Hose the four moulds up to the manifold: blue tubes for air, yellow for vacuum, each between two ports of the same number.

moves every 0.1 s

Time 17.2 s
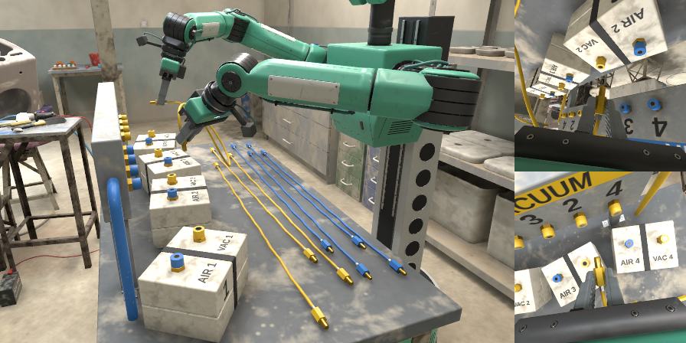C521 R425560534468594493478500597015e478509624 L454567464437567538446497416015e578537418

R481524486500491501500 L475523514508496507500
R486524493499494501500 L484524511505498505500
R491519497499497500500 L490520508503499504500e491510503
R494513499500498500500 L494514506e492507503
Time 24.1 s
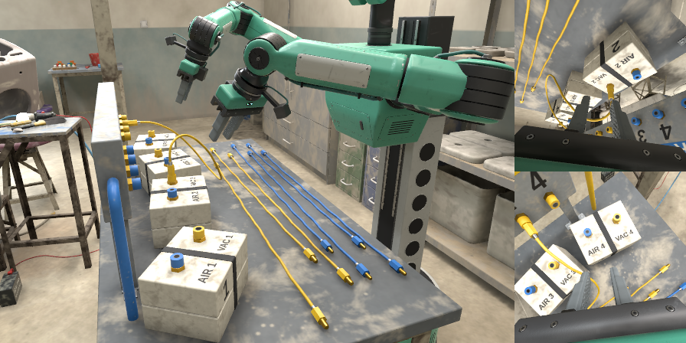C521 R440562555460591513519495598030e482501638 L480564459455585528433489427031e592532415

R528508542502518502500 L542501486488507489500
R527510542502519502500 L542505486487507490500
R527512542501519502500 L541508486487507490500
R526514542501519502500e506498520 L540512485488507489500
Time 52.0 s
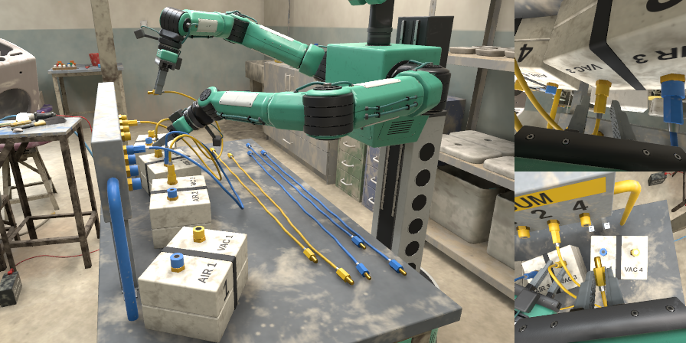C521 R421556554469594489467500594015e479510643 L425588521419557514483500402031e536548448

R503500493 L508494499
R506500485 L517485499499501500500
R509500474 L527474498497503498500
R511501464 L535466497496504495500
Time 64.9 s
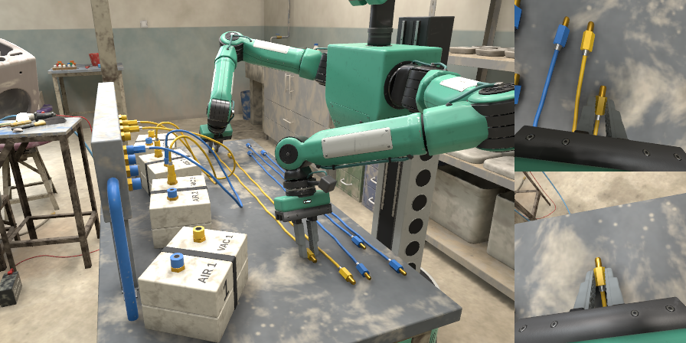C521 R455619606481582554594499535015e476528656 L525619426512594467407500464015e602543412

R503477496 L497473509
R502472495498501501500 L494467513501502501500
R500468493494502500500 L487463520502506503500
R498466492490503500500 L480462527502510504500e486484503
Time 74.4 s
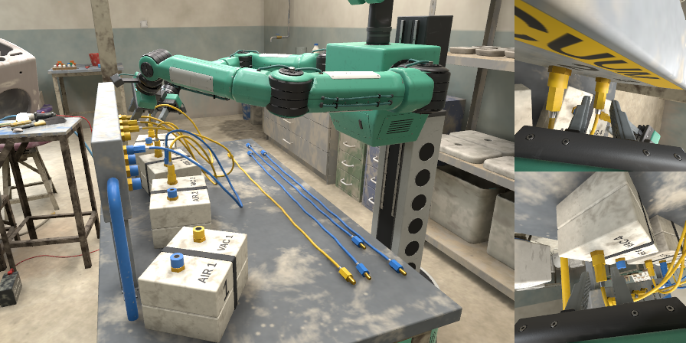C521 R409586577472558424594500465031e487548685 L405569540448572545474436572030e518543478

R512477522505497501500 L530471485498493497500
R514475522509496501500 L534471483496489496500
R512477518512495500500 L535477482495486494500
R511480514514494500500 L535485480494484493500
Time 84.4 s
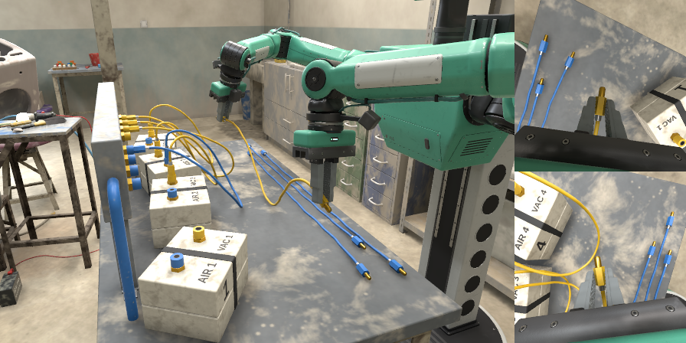C521 R469578564476594524568498573015e522525635 L527581414496598482416487447015e604516371

R491469469500482500500 L483471501513495511500
R489473468500483500500 L481474501513495511500
R487477466500483500500 L479477499514494511500
R485480463499482500500 L476481497513494512500
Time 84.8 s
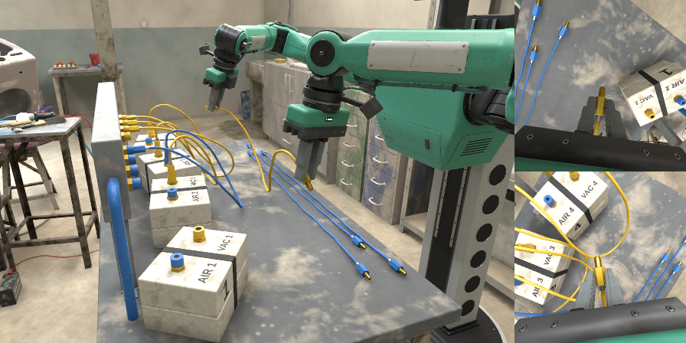C521 R463567549471594517546498589015e517519626 L518570414481598502423486437015e610518368

R484483461499482500500 L473485495513494512500
R482487461500483501500e488491468 L472489494513494512500e502508497
R480490460500483501500 L470493491513494512500
R480492458499482500500 L467495490513494512500
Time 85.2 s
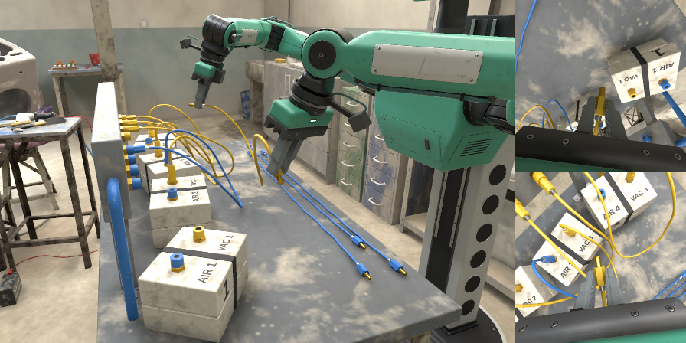C521 R454562531468594508521498598015e512516612 L504566410463591518432487428015e611522366

R480493457499482500500 L466497489514494512500
R479494458500483501500 L466498489513494511500
R480493458500483501500 L466498488513494512500
R480494459499482500500 L465498489513494512500
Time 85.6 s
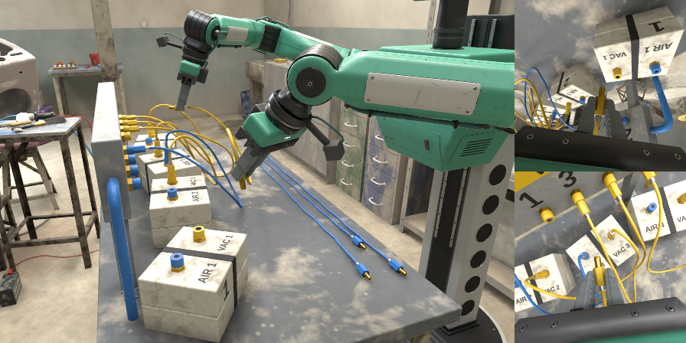C521 R444559512467594499494499600015e506516596 L489566405446578532441492420015e609529365

R478499460499482500500 L465500489513494512500e489517501
R476506463499484501500 L466504492512494511500e485517503
R478516473500488501500 L470514497511495510500e485520503
R481524483500491501500 L476523503508496508500e486523503
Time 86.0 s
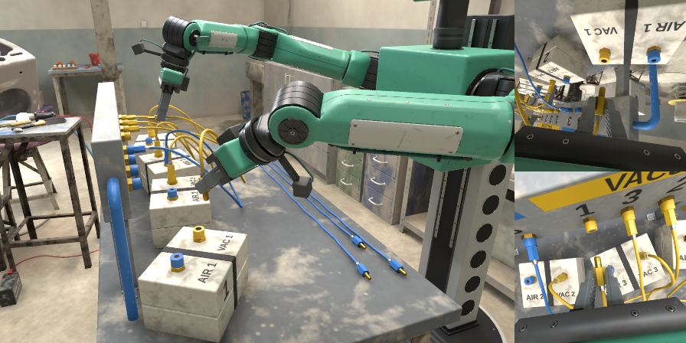C521 R434564497468595492472499596015e503520580 L474570402433563540448499415015e604537366

R486524491499494501500 L483523506505498505500e486520504
R490520497499496500500e497513491 L489520507503499503500
R493514499 L494513506502499502500
R496509499500499500500 L497509505501499501500
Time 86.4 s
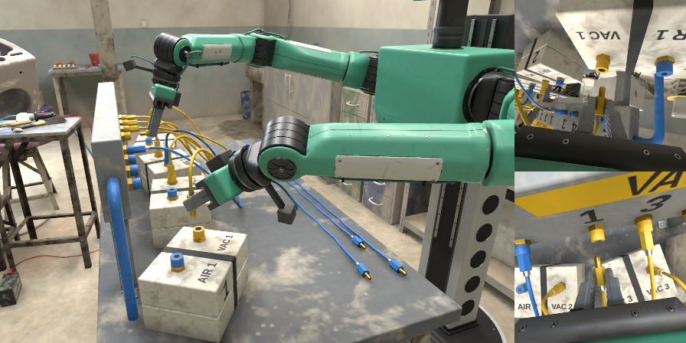C521 R429573495469594489467500594015e502525576 L469578404430558541450500414015e601543367

hold
hold
R501499502 L501499501
hold
hold
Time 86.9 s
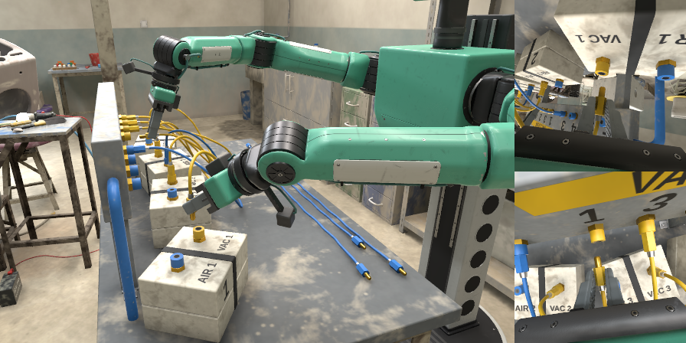C521 R429574495469594489467500594015e501526576 L469579405429558541450500413015e600544367

hold
R501499502 L501498502
L501498503
R501499502
hold
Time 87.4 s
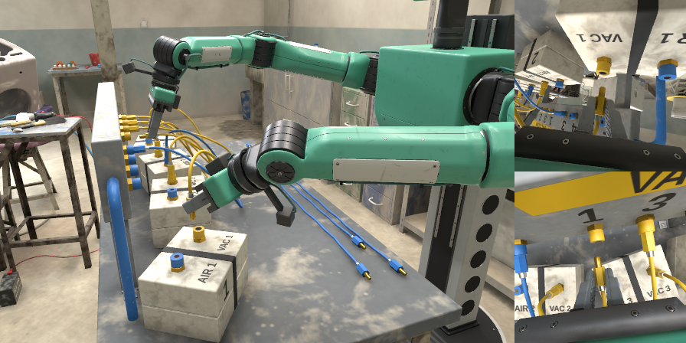C521 R429574495469594489467500594015e501526576 L469579405430558541450500413015e600543367

hold
R498498501 L502501501
R495497501500500501500 L504504501501500501500
R494497501 L505505500
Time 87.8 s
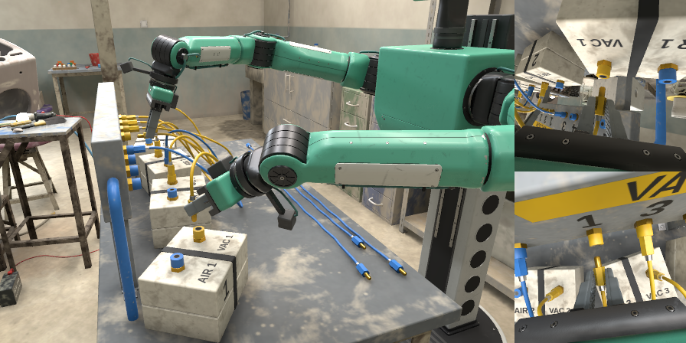C521 R427573496468594489467499594015e501526575 L470581405429557541450501413015e601544367

R495498501 L505504500
R496498501 L504503501
R497498501 L503503501
R497498500 L502503501
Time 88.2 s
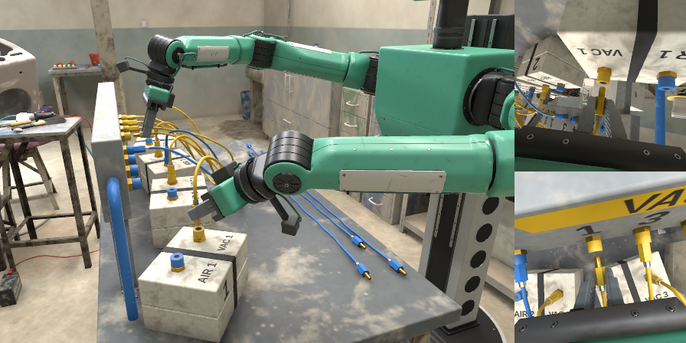C521 R425573495468594489467499594015e501526574 L471583405429557542450501413015e602545366

R496499499 L502504501
R495499499 L501505501
R494499498 L501507501
R492499498500500501500 L501509501500500499500
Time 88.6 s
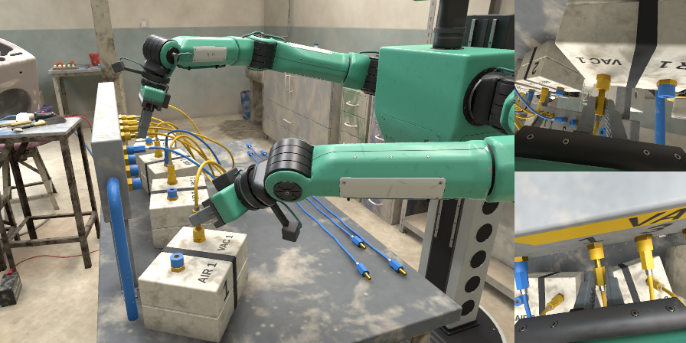C521 R422573494469594490466499594015e501527570 L471586405429557542450501413015e602547366

R490499498 L500513501
R488501497499501503500 L499520500499501496500
R487502496498501504500 L498524500498501494500
R484503496498500505500 L498530499498500493500
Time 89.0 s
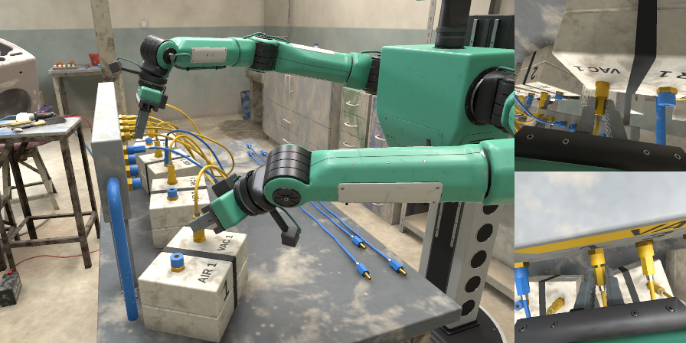C521 R421573494467594489467499594015e501528566 L471588405430558541450501414016e600549367

R482503495498500505500 L497533499498500493500
R485503495 L497534499
R486503496 L498532499
R491501498499501502500 L499522500499500495500
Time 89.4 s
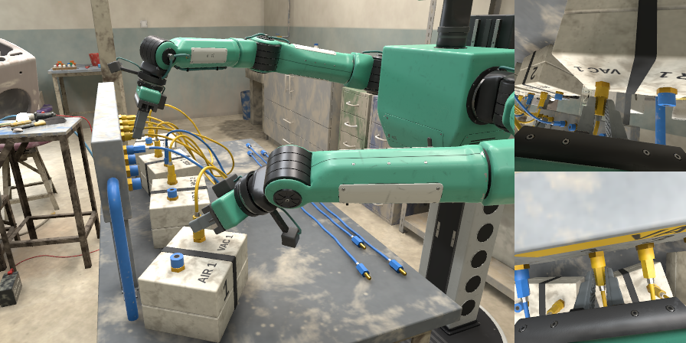C521 R420573493467594489466499594015e501529564 L471588405429557542450501414015e599550367

R496499500500501500500 L500510501500500498500
R499498501500500499500 L501503501500500499500
R502498502500500499500 L501497501500500500500
R503498502 L501496501
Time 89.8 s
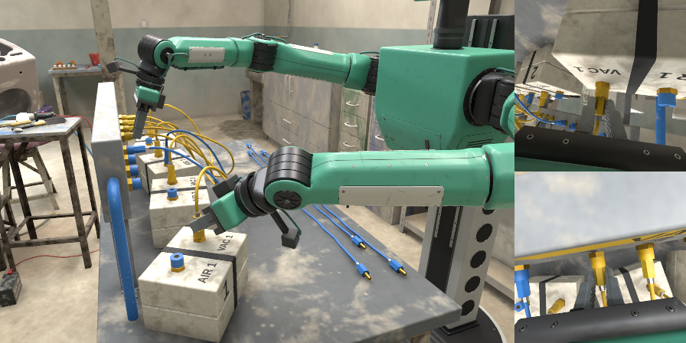C521 R420573493469594489467499594015e501528566 L471588405429557542449501414015e601549366

hold
hold
hold
hold
R503498502500500500516 L501496501500500501515
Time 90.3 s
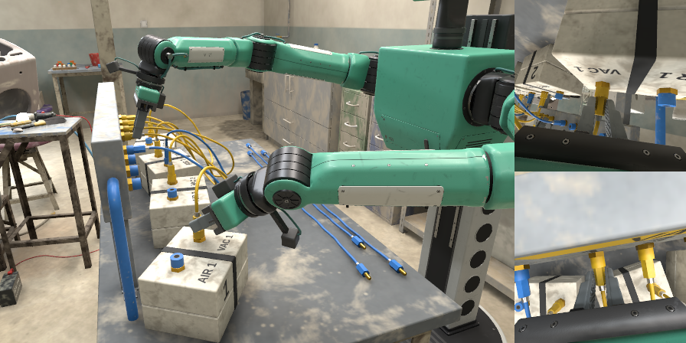C521 R420573493468594489467499594015e501528567 L471588405430557542449501414015e602549366

hold
hold
hold
R502495502 L504497499
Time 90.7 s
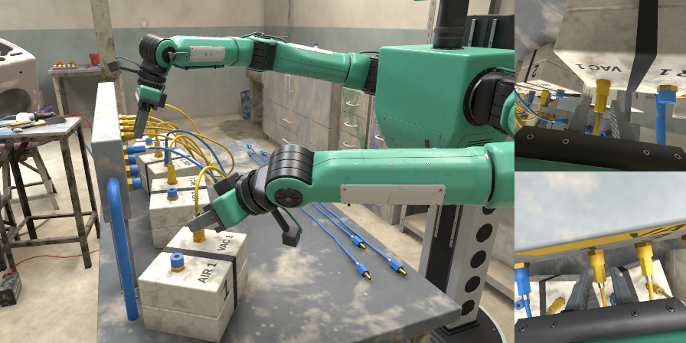C521 R421572494468594489467499594031e501528568 L471587405429556542449501414030e602549366

R506485503 L512490494
R515475506500503500500 L521481491497501498500
R528471511500507500500 L528473491493503495500
R535476520500512500500 L528471492489505493500
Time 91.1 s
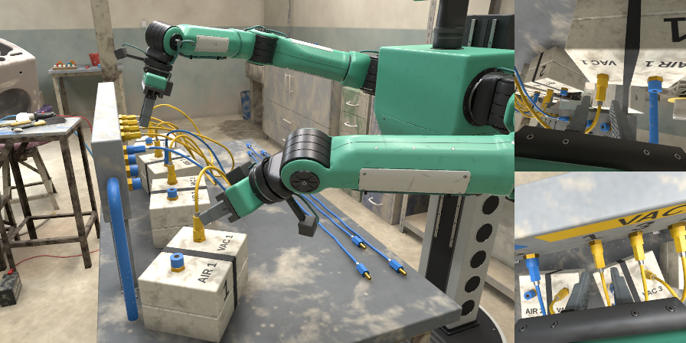C521 R427563496468594491472499596031e502522573 L479580401432561541448498415030e609544363

R537486528500515500500 L524472495487506491500
R534496535500516500500 L522477498487506489500e499474503
R530502541500517499500 L522481499487506489500
R528504544500517499500e508495539 L524485502487507490500
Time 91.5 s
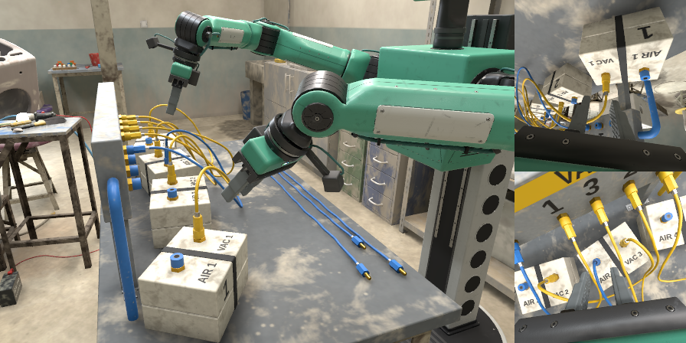C521 R442560510466594499495499600031e505517591 L489570399445577533439490421030e611533364

R528504545500517500500e510495539 L526492504486507490500
R528505546500517500500 L528498506486506490500
R527506546500518499500 L529504509487506490500
R526508545500518499500 L530508510487506489500
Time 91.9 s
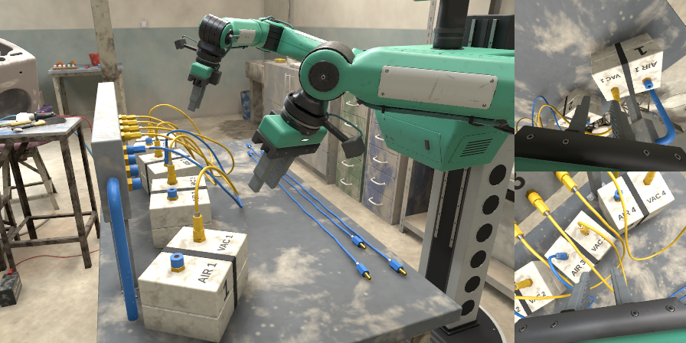C521 R454563529467594508521499598031e510516609 L501569401460590520430484430030e613527364

R526509545500517499500 L530511511486507489500
R526510545500517499500 L531512512486507490500
R526512545500517500500 L532512512487506490500e498490503
R526513544501517500500 L531511512487506490500e496488504
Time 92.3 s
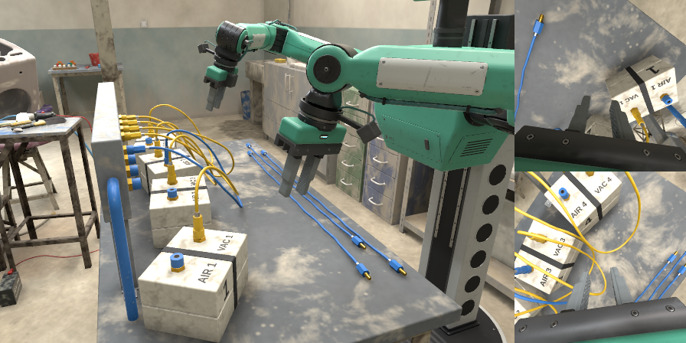C521 R466567548470594516546500589031e517519625 L515575405476597503421482441030e613523365

R525515544501517499500 L531511512487506489500
R524517543500517499500 L531511511487506489500
R524518543500517500500e519512528 L531511511487507490500
R524518542500517500500 L531510511487507490500
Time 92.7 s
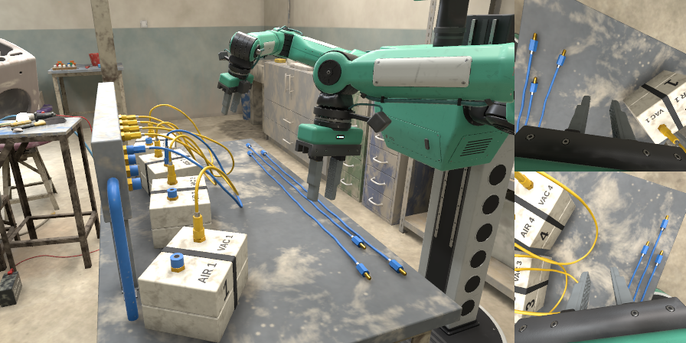C521 R477575567475594524567499574031e526524640 L528580410490598484413484453030e611520367

R524517542500517500500 L532510510487506490500
R523518542501517499500 L531510511487506489500e485490509
R523519541500517499500 L530511511487506489500e483489510
R521524536500517500497 L527516509486506490500
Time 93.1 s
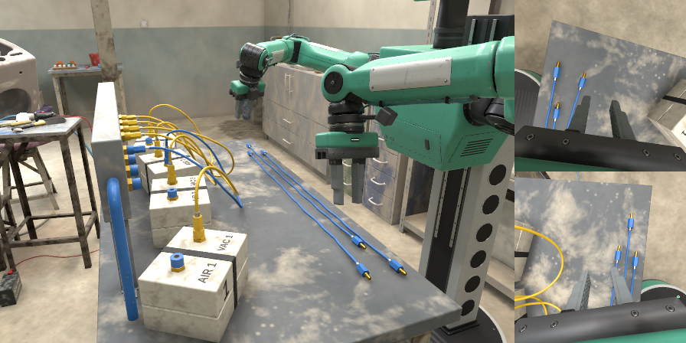C521 R487583585482594529584499554031e537533653 L542585415503594465407490464030e606516370

R517532529500517500500 L522524506486506490500
R512536518501515500500 L515531503488506491500
R506534508501512500500 L508533500491504492500
R503527502500508500497 L503529499494503494500
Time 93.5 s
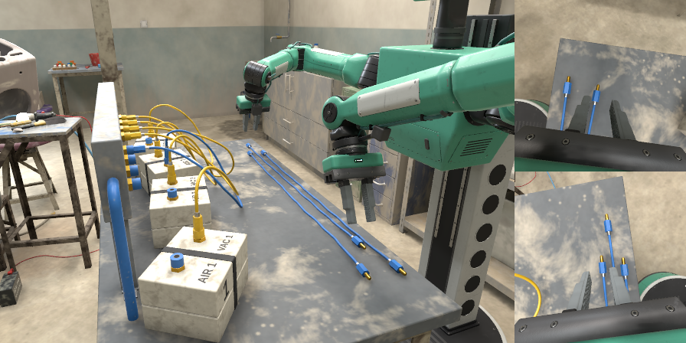C521 R492598594489594533594499534028e542539657 L548597416511584447404497474030e594518375

R502520500500506500500 L502521499496502497500
R502511499 L502511499497501499500
R501503499 L502504499499501499500
hold
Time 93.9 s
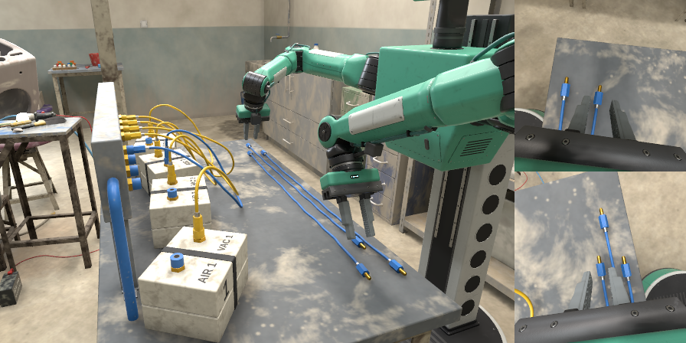C521 R493605594491594534596499529025e541540656 L549604416513581443403499476030e589521377

hold
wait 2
R501499499
R501499498 L501500499
Re497495497
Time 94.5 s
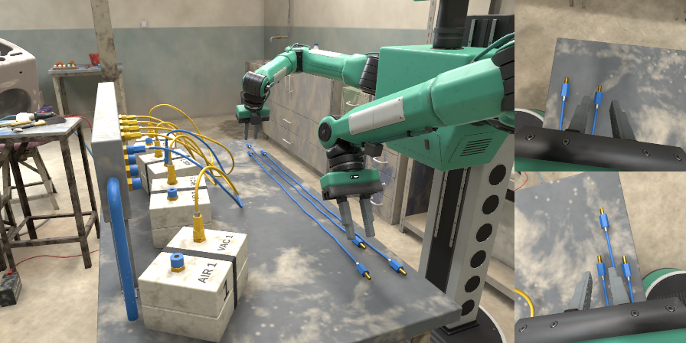C521 R492605594491594534596499529025e540540656 L549604416513581443403499476030e590521377

L501499499e499496502
Le499498501
hold
R501503500 L502504498
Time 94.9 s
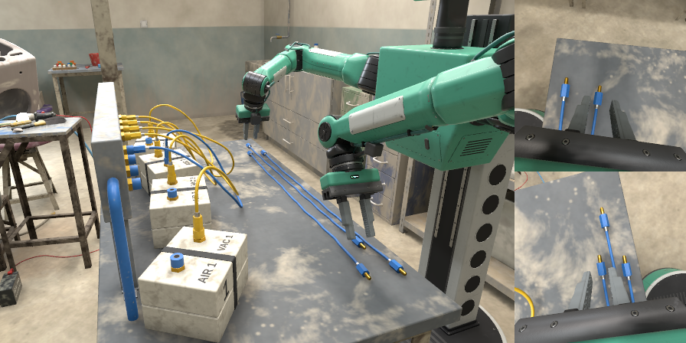C521 R492604594491594534596499529025e540539656 L549603416513581443403499476030e590520377

R501511501 L503511494
R500519501 L503519491
R499526501499500500500 L503526489
R500526501 L503527491
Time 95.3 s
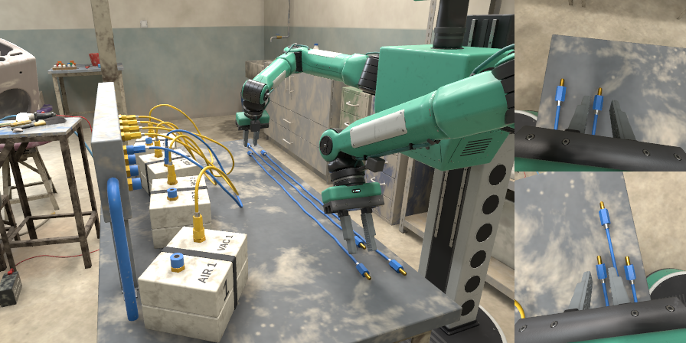C521 R492613594491594533596499529025e539541656 L549612412513581443403499476030e590525375

R501521501 L503522495e496510500
R501515501 L502515499501500500500
R501509500 L501509500
R501504500 L501505500500500500500
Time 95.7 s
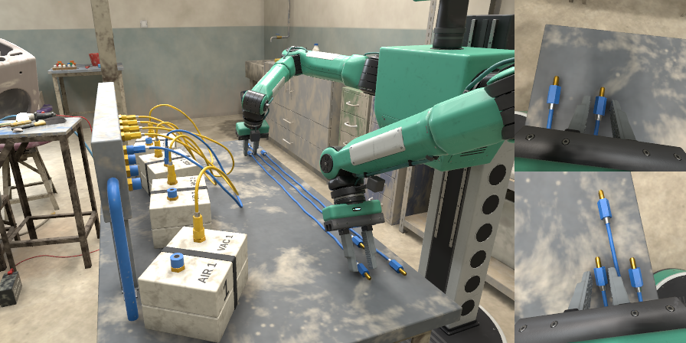C521 R492620595491594533596499529025e538542655 L550619411514582444403500476030e589529375

hold
R501500500
R501500500500500500475 L501500500500500500470
hold
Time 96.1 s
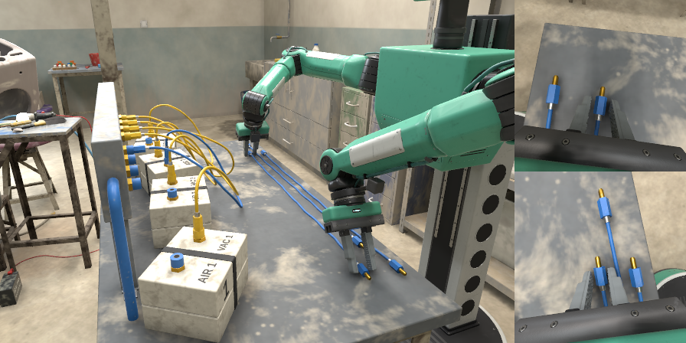C521 R492621595491594533596499529016e538543655 L550620411514581444403500476018e588529375

hold
hold
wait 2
R502492498 L501493501
R502483496 L500486503
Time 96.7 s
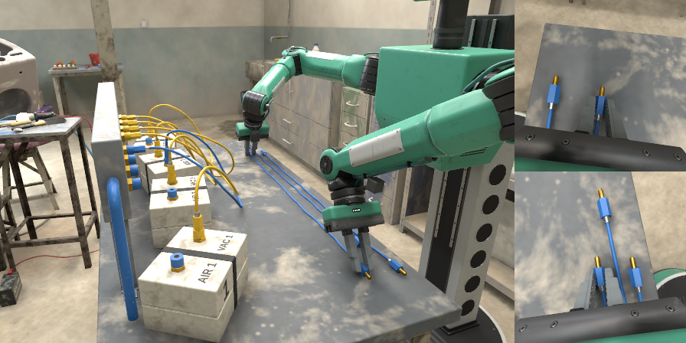C521 R492620594491594533596499529015e538542655 L550619411514581444403500476015e588528375

R502473492500499500500 L499477504501500501500
R502467486499497501500 L497471505502499501500
R501462476497494502500e493486493 L493466504504497503500
R499461466496490502500 L488463503507496506500
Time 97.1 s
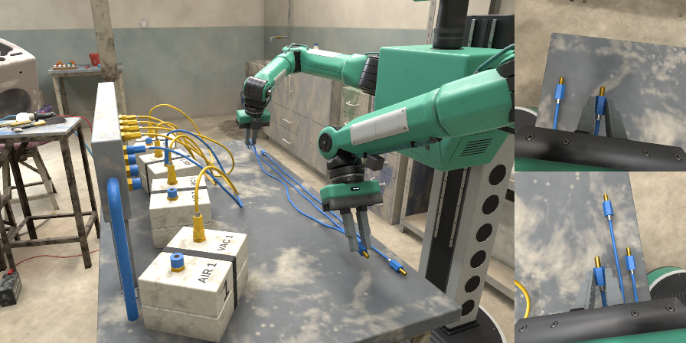C521 R492606588488595530594501534015e537539654 L548607413513584447403498474015e592523375

R498462460495488502500 L485464501510495508500
R498464458494487502500 L484467500511495508500e521489492
R497464458494487503500 L483468500511495509500e518492494
R497464458494487503500 L483468500511495509500e518494494
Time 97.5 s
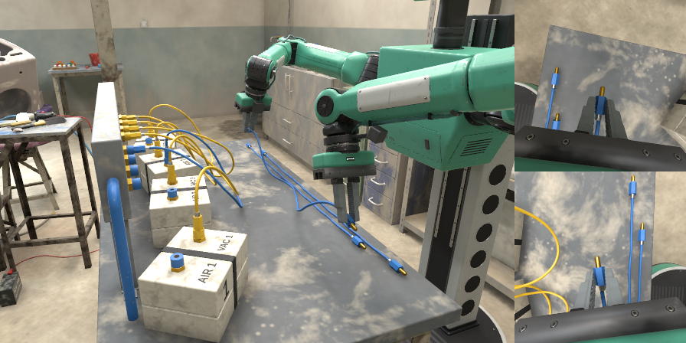C521 R490590570480596520586508551015e531531647 L540592414505592462406491466015e601518371

R497465457493487503500 L483469500512494509500e517496494
R496466456493486503500 L482469499512494509500
R495468455494486503500 L482471498511495509500
R494471453494486503500 L481473497511495509500
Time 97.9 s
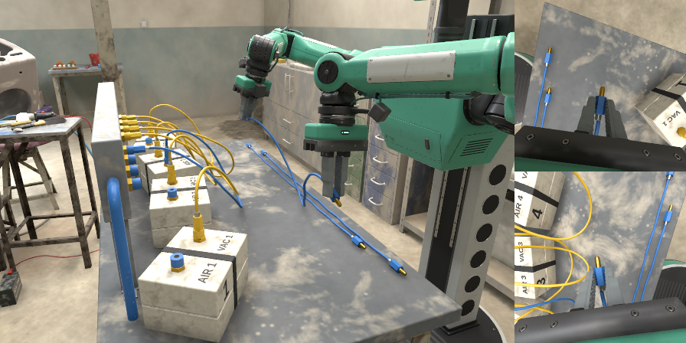C521 R488575551473596505573517566015e524524637 L532578414495598479411486456015e608517369

R493475451493486503500e485485473 L479476495511494509500
R492479450493486503500 L477480492512494509500
R490483449493486503500 L476483490511495509500
R489487447493486503500 L476486489511495509500
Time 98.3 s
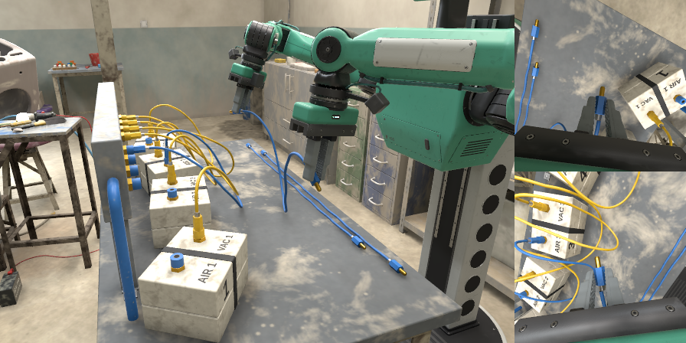C521 R483566528469595490556527578015e517518625 L522569411484599495417484446015e612519367

R488491447493487503500 L474489487511494509500e502507497
R488493447493487504500 L473492485512494509500e500506498
R487495447493486504500 L472495484511495509500
R487495447493487503500e486504465 L471497482511495509500
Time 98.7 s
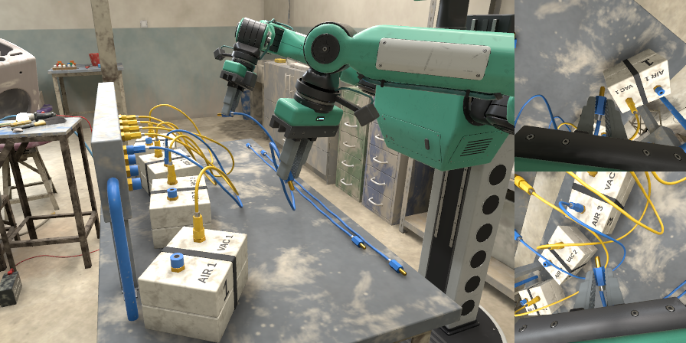C521 R477563504468591474537537585015e510518610 L509566404471595511424484437015e612522366

R487495448493487503500e488503464 L469498481511494509500
R487495448493487503500 L470499481511494509500
R487495448493487503500 L470498481511494509500
R487495448493487504500 L470498481511494509500
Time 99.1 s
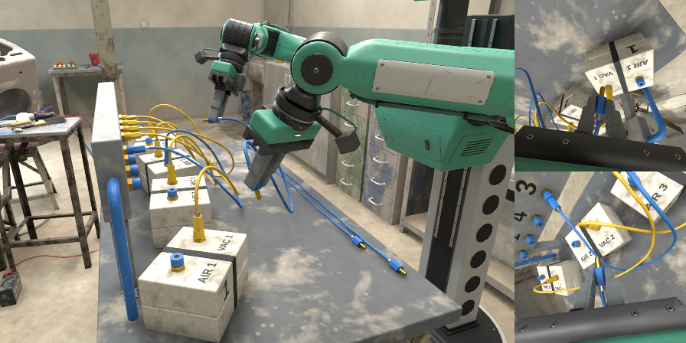C521 R470561481472587460518546587015e505520593 L495566395458587524432487428015e610528365

R487495448493487504500 L470498481511494509500
R488495448493487503500 L470497481511495509500
R488494448493487503500 L470497481511495509500
R487495449494487504500 L469498481511494509500e484514505
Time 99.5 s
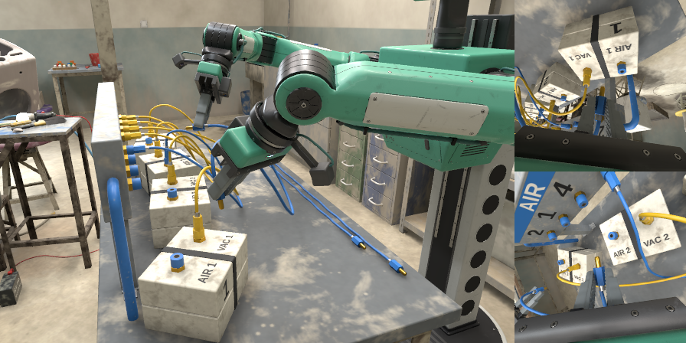C521 R464559457478581446498555583015e502525575 L481565386445576534440492421015e605534366

R485500451494487504500 L469503484511494509500e481516506
R484506455493487503500 L470509488511494509500e480519507
R482517467494490503500e502525464 L475517496509495507500
R482525480496493502500 L481522502506496505500
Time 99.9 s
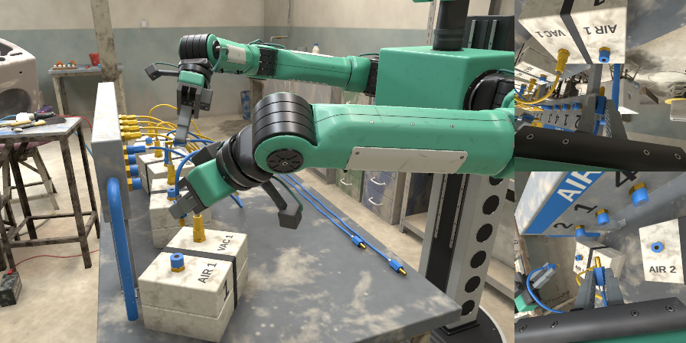C521 R457562437485575436480561577015e502534557 L468570380433563541447499415015e598541368

R485524491497495502500 L487519506504498504500
R489522496498497501500 L492517507502499502500
R493515499499498501500 L495511505501499502500
R496509500 L497507504501499501500
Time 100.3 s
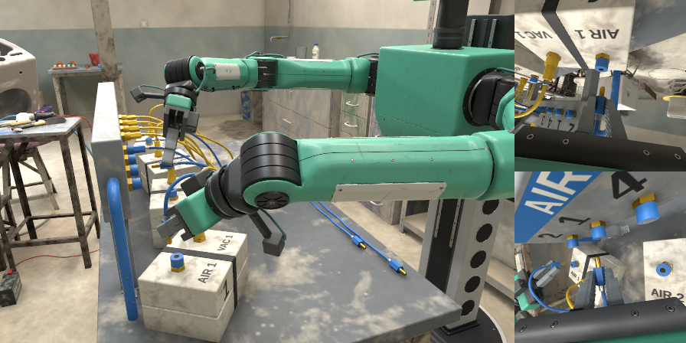C521 R452572433488573433475563573015e502541552 L463578382430558541449500414015e595547369

R498504501 L500503503
L501500502
hold
hold
